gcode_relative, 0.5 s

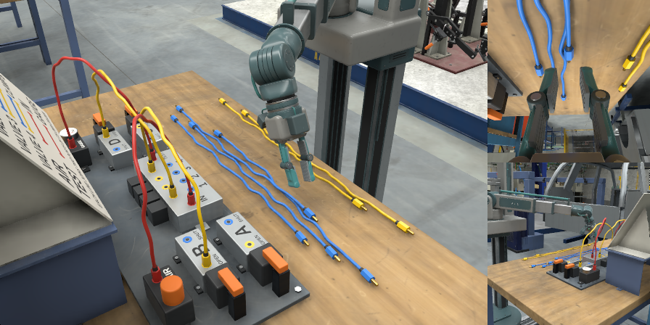R 556 525 79, 0 44 -90, -100 0 0, 25. Camera 1053 1131 633, -43 -71 -55, -85 53 -3

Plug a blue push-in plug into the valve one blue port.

G91 G1 X-0.5 Y19.8 Z-29.1 A19.0 B0.2 C-1.0 S19.9
